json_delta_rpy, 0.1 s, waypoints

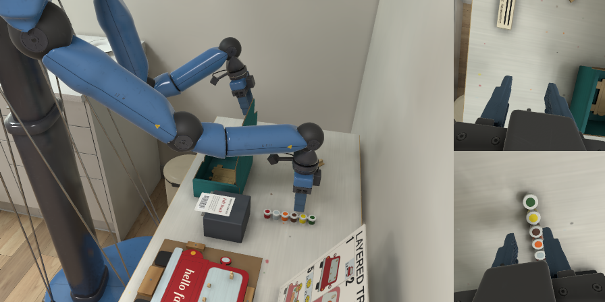R 644 -114 66, 0 0 -100, -15 -99 0, 37. L 495 287 144, 30 -7 -95, -22 -98 0, 48. Base. Camera 476 -964 853, -4 81 -59, 100 5 0

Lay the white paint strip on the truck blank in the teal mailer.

{"right": {"position": {"x": 1.8, "y": -9.0, "z": -0.2}, "rotation": {"roll": -0.1, "pitch": -0.1, "yaw": -0.5}}, "left": {"position": {"x": 0.0, "y": 0.3, "z": 0.2}, "rotation": {"roll": -0.1, "pitch": -0.1, "yaw": 0.2}}, "base": {"forward": 0.1, "left": -0.3, "turn_left": 0.0}}
